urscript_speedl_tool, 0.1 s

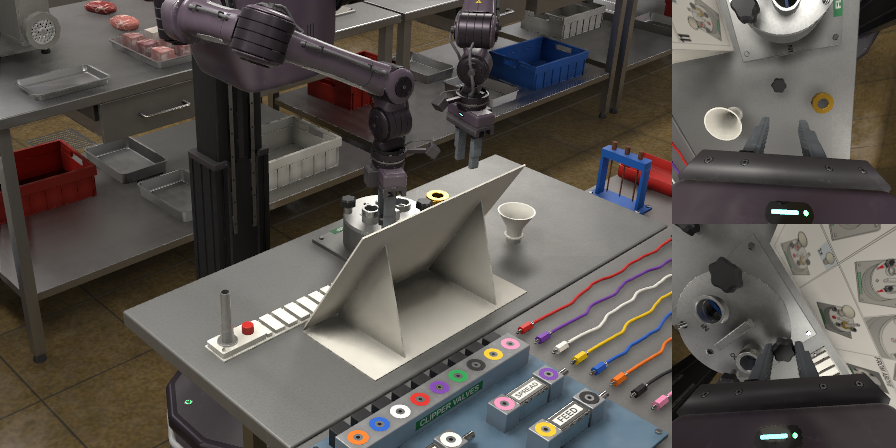R 112 901 1654, 0 100 0, 21 0 -98, 30. L 295 861 1851, 0 100 -1, -46 1 89, 41. Base. Camera 1013, 1 49 87, 100 -1 0

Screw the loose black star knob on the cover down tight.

speedl(in_tool([-0.002, -0.002, 0.001, 0.07, -0.05, 2.17]), a=5) # right
rq_move(254) # right
speedl(in_tool([0.000, 0.000, 0.000, 0.00, 0.00, 0.00]), a=5) # left
rq_move(159) # left
set_base([0.000, 0.000, 0.00])
